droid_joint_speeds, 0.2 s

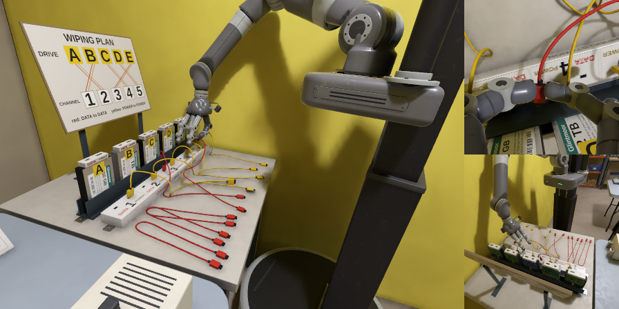R joints 21 63 30 93 -45 44 -81, 617 48 114, -7 12 -99, -6 99 13, 7, tips 0 -18 159, 30 95 176, 0 13 161, -30 95 176. Torso joints 864. Base. Camera -53 755 454, 52 -76 -39, -80 -59 8

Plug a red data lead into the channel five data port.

[0.00, 0.50, 0.15, -1.00, -0.31, 1.05, -1.75, 1.00, 0.000, 0.000, 0.000, 0.000, 0.000, 0.000, 0.000, 0.000, 0.000, 0.000, 0.000, 0.000, 0.000, 0.000, 0.000, 0.00]
